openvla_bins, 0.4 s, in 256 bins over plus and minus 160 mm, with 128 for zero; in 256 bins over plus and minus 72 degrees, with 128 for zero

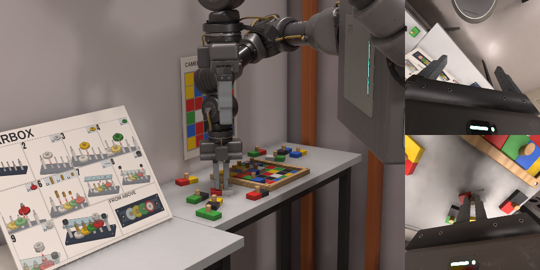R 51 132 1637, 3 97 23, 100 -3 3, 12. L 39 -44 1075, 3 97 23, 0 23 -97, 110. Base. Camera 539, -3 -97 -23

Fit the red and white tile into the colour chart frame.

128 113 125 128 128 128 0 128 128 128 128 128 128 255 128 128 128
